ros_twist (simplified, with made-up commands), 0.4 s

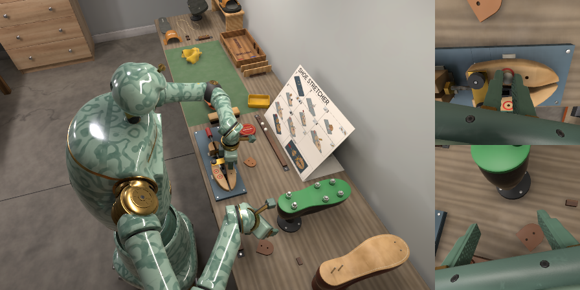R 474 -246 120, 50 29 -82, 50 -87 0, 84. L 412 46 69, -1 1 -100, -13 -99 0, 15. Base. Camera 292 -664 1015, 7 66 -75, 99 -15 -4

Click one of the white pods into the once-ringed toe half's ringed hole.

right_twist: {linear: {x: 0.000, y: 0.000, z: 0.000}, angular: {x: 0.00, y: 0.00, z: 0.00}}
right_gripper: {position: 0.084}
left_twist: {linear: {x: 0.000, y: 0.001, z: -0.026}, angular: {x: 0.00, y: 0.00, z: 0.00}}
left_gripper: {position: 0.000}
cmd_vel: {linear: {x: 0.000, y: 0.000}, angular: {z: 0.000}}
